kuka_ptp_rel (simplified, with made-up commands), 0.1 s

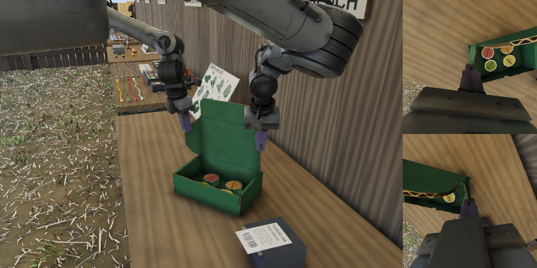R joints 61 23 -83 76 -65 -28 92, 536 -88 204, 18 11 -98, 65 -76 4, 2. L joints 67 38 -99 100 -60 -34 -45, 463 173 203, 25 -1 -97, -17 -98 -4, 2. Torso joints 656. Base. Camera -145 -605 611, 60 69 -40, 75 -66 -2

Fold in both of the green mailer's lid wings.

R: PTP_REL {A1 -1.11, A2 0.13, A3 0.65, A4 1.42, A5 0.35, A6 -2.49, A7 4.22}
R: GRIP(0.0)
L: PTP_REL {A1 -0.75, A2 -0.91, A3 0.49, A4 0.18, A5 -1.09, A6 -2.20, A7 5.13}
L: GRIP(0.4)
